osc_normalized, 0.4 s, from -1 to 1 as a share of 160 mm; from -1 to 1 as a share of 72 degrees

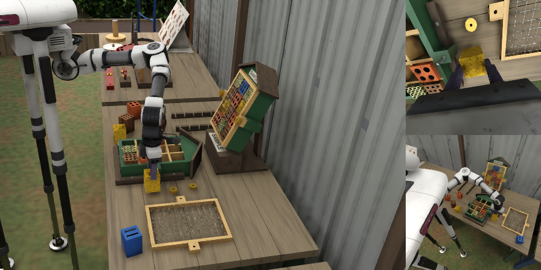R 352 -518 857, 0 0 -100, -28 -96 0, 50. Base. Camera -198 -1605 1730, 49 71 -51, 84 -54 6

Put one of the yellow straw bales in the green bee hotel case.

[0.120, 0.033, 0.502, -0.002, -0.001, -0.016, 0.19, 0.000, 0.000, 0.000]
